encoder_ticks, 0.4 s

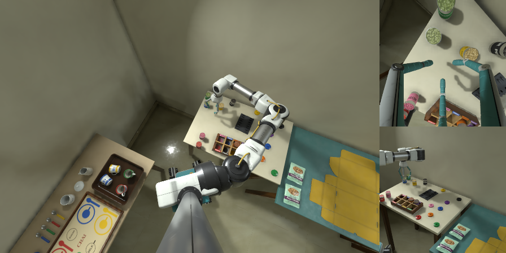R joints 76 61 -90 86 -96 77 -34, 527 -350 100, -1 0 -100, -51 -86 0, 61, tips 0 -37 199, 32 18 199, -32 18 199. Torso joints 442. Base. Camera 35 -25 1141, 35 -9 -93, -25 -97 -1
2911,2744,1026,3025,952,2927,1664,61,0,-37,199,32,18,199,-32,18,199,442,0,0,2048

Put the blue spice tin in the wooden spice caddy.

2912,2598,1036,2813,960,2926,1596,61,0,-37,199,32,19,199,-32,19,199,442,0,0,2048
